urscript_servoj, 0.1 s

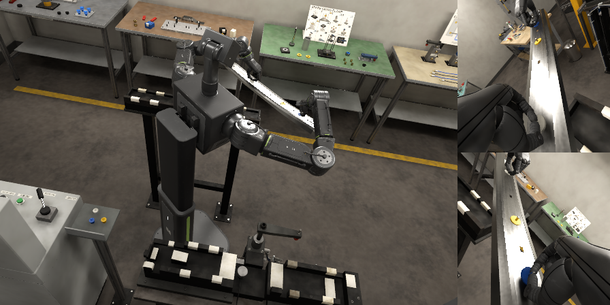R joints 77 60 -61 114 90 -71 2, 493 -184 338, 0 0 -100, 64 77 1, 0, tips 14 33 90, 16 45 92, 5 38 53, -9 36 47, -18 35 43. L joints 77 58 -64 109 97 -70 -14, 494 169 322, 0 0 -100, -45 89 0, 0, tips 14 -33 91, 16 -46 92, 5 -38 52, -8 -36 47, -18 -35 43. Torso joints 939. Base. Camera -601 -795 1287, 49 47 -73, 77 -63 11
servoj([1.3403, 1.0538, -1.0657, 1.9905, 1.5627, -1.2424, 0.0381]) # right
rq_move(255) # right
set_thumb([0.014, 0.033, 0.090]) # right
set_index([0.016, 0.045, 0.092]) # right
set_middle([0.005, 0.038, 0.053]) # right
set_ring([-0.009, 0.036, 0.047]) # right
set_little([-0.018, 0.035, 0.043]) # right
servoj([1.3423, 1.0134, -1.1180, 1.9054, 1.6929, -1.2253, -0.2512]) # left
rq_move(255) # left
set_thumb([0.014, -0.033, 0.091]) # left
set_index([0.016, -0.046, 0.092]) # left
set_middle([0.005, -0.038, 0.052]) # left
set_ring([-0.008, -0.036, 0.047]) # left
set_little([-0.018, -0.035, 0.043]) # left
set_torso([0.939])
set_base([0.000, 0.000, 0.0000])

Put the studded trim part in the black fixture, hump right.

servoj([1.3438, 1.0503, -1.0659, 1.9916, 1.5610, -1.2465, 0.0430]) # right
set_thumb([0.019, 0.054, 0.074]) # right
set_index([0.021, 0.025, 0.074]) # right
set_middle([0.005, 0.037, 0.054]) # right
set_ring([-0.009, 0.036, 0.046]) # right
set_little([-0.018, 0.034, 0.043]) # right
servoj([1.3423, 1.0172, -1.1164, 1.9062, 1.6954, -1.2256, -0.2533]) # left
set_thumb([0.019, -0.056, 0.073]) # left
set_index([0.021, -0.025, 0.074]) # left
set_middle([0.005, -0.037, 0.053]) # left
set_ring([-0.009, -0.036, 0.047]) # left
set_little([-0.018, -0.034, 0.044]) # left
set_base([0.003, -0.005, -0.0444])
